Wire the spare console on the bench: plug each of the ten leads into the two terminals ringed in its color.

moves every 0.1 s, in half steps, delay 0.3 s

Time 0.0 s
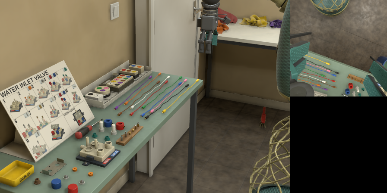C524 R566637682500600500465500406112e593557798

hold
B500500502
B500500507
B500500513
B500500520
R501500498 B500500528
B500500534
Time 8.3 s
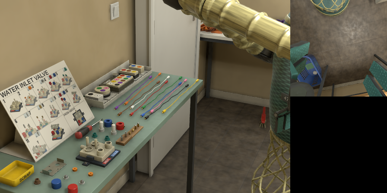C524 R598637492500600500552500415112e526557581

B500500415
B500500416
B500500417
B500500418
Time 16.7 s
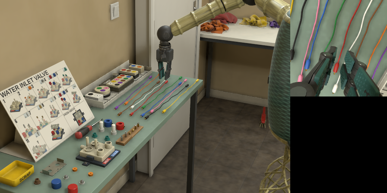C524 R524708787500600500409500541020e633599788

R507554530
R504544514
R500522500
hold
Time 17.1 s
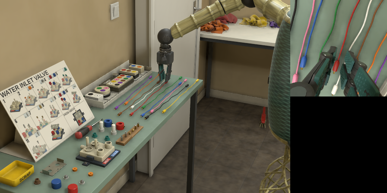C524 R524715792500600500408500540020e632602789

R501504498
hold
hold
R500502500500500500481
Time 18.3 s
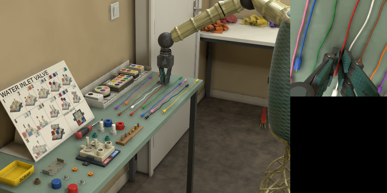C524 R525718793499600500409499541010e631605789

R459466516515544530500
R458474518517546531500
R461476517517544533500
R460474514516544535500
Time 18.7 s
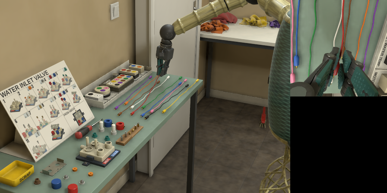C524 R520706795488599508418485556010e636598789

R460476514513544536500
R456478517511542537500
R456480517508540540500
R456484517507538542500
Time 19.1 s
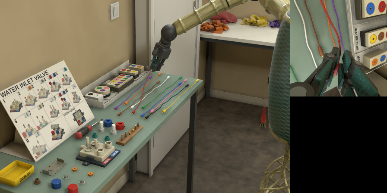C524 R511701799471592526447462576010e636593788

R456486517504534546500
R455490517501532547500
R456492517500528551500
R456494517500526552500
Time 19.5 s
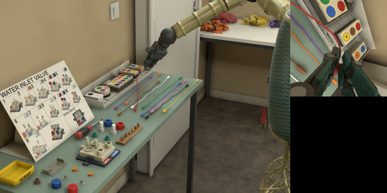C524 R502697803456579542485447584010e633595788

R456496517497524554500e507578511
R455498517497520554500
R457500515496518556500
R457500515496518556500
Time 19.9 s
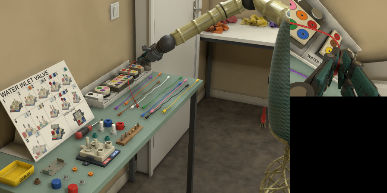C524 R491695807440559554526451583010e633605789

R457500515496518556500
R454502518496516556500
R453506522496514556500
R454512525496510549500
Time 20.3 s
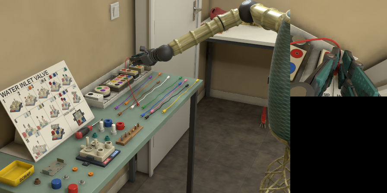C524 R482695810430535562554470579010e631622790

R463516524499502535500
R474516521499496521500
R487510513501496509500
hold
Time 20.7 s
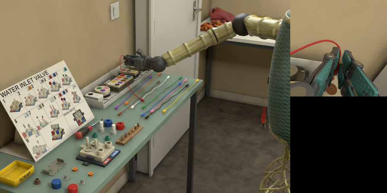C524 R471696815426511567567496574010e624638786

R501500498
hold
hold
hold
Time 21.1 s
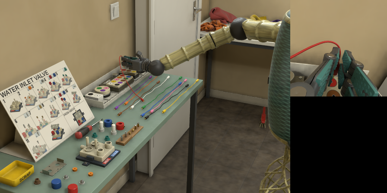C524 R469698817424506565565500576010e621643784

R500498500
hold
R500498500
hold
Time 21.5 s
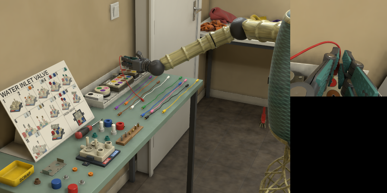C524 R469698817424506565565500576010e621643784

hold
hold
hold
R498510499
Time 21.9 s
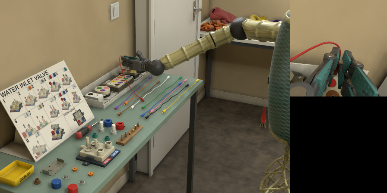C524 R469698818424506565565500576010e621643784

R496522499499500502500
R496524499
R498516499
R503514499499500497500
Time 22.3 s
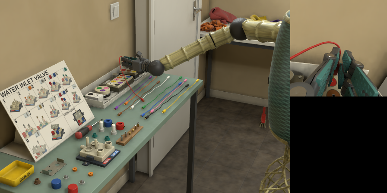C524 R469700818424506565565500576010e621643784

R501518498
R501526496497500497500
R501532496496500494500
R501530496
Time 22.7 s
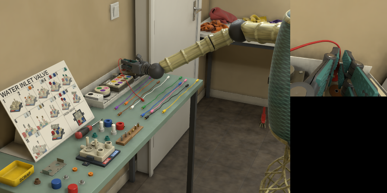C524 R468703818424506565565501576010e620646783

R501524496
R501514498499498497500
R501504498500498500500
R501502498
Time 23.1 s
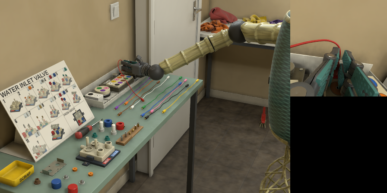C524 R468705818425506566566501575010e619647782

hold
hold
R501498498500500500500
hold
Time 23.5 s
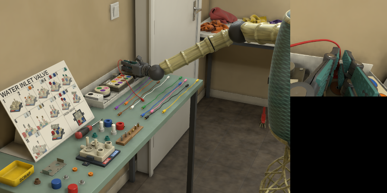C524 R468705818424505565565501576010e619647783

hold
hold
R501498498500500500510
hold
hold
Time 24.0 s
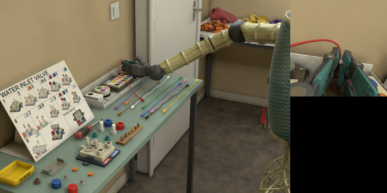C524 R468705818424505565565501576010e619647783

hold
hold
hold
hold
hold
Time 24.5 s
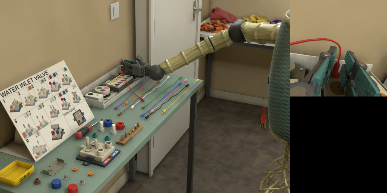C524 R469705818424505565565501576020e620647783

R499500497
R499500497499500497500
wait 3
R522492478
R543486453495502496500
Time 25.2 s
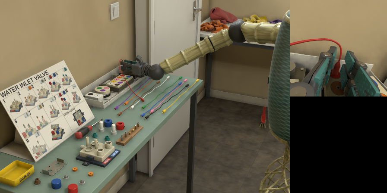C524 R468705818424506565565501576020e619646783

R547484435484506484500
R533486425471510472500
R520488420463512465500
R514492420460514462500
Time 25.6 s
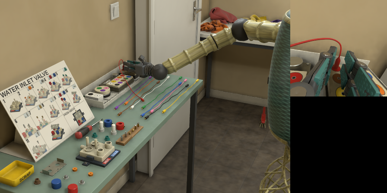C524 R473704813425508565566501575020e624644785

R513494422459514459500
R514494420457514458500
R513496416456514460500
R514498414456514462500e461478483
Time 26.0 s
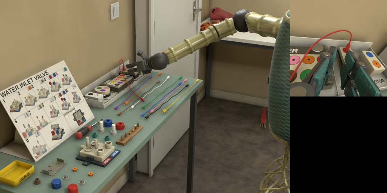C524 R479701795438545564573502569020e624633787

R514502412453514463500
R515508410452514465500
R516514406452516467500
R516514406451516469500
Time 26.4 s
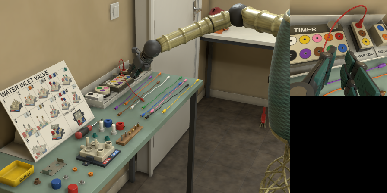C524 R483701778461577550580501560020e617625784

R516516406451516469500
R515520410454514472500
R511526428465512480500
R507530452475508486500e485536489
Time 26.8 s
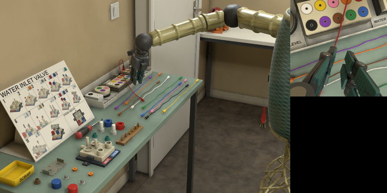C524 R486703761482595526585501552020e609625780

R504520476e492526493
R501508492494500498500e498510499
hold
hold
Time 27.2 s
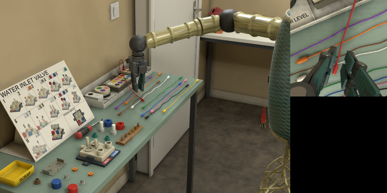C524 R488709746499600501590500544020e604631777

R512516483501498498500
R525540468501494498500
R519546475
R508536490
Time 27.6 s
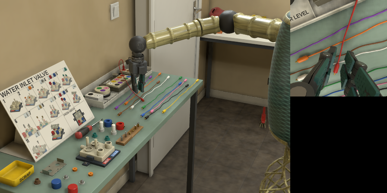C524 R489710745500600499590501544020e604632777

R501522496
hold
hold
R500502500
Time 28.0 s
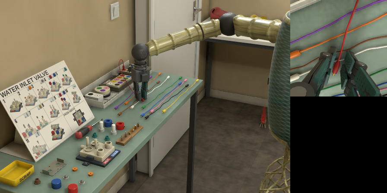C524 R492719741501600500588500547020e604635777

R500502500500500500490
R500502500500500500490
R500502500500500500493
R500502500500500500494
R500502500500500500494
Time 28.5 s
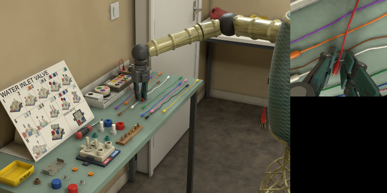C524 R492719741500600500588500547019e604635777

R500502500500500500495
R500496500
R499466502502500501500
R493434508504498501500
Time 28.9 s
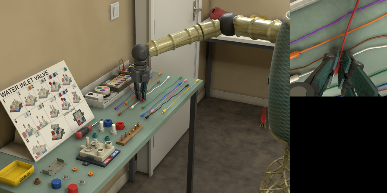C524 R492719741500600499588500547011e604635777

R479418531513494506500e497464501
R465426556520488509500
R453430577527484513500
R448430588532482517500
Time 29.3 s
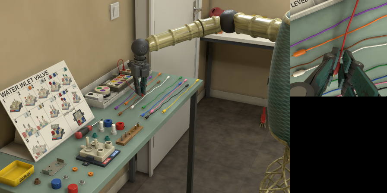C524 R491710743499600502588500548011e605632777

R444426593534482520500
R444426593534480520500
R446428594537480521500
R448432594541480524500e515478507
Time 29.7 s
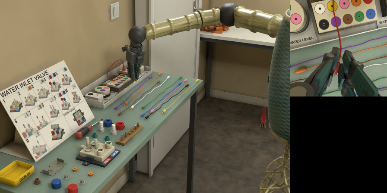C524 R481694760487597521582498557011e604623777

R457448585542480531500
R467466573543482535500
R481488557542486539500
R493506542541488543500
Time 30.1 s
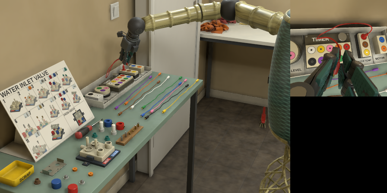C524 R470681777471587539574494567011e605616778

R504524527538488544500
R512536515536490545500
R516542509536490545500e525536513
R515550507536490545500
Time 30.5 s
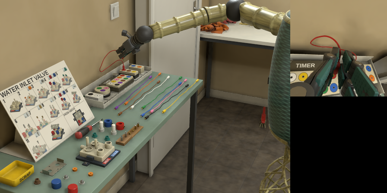C524 R466678791443557559569493572011e612618782

R511558506530490544500e490528492
R509566505523490539500e479534487
R501560503515492526500e481546487
R500556500506494513500
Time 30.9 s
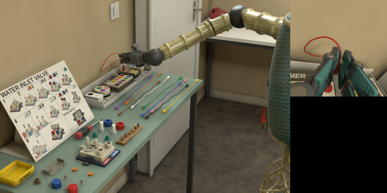C524 R469688794426519565566496575011e618627785

R499528502502498507500
hold
hold
hold
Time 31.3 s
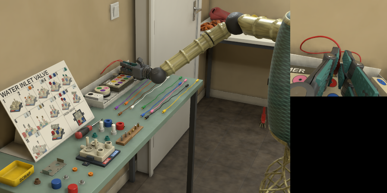C524 R469699795421500562562500579011e615635782

hold
R498510499
R496518499
R496520499
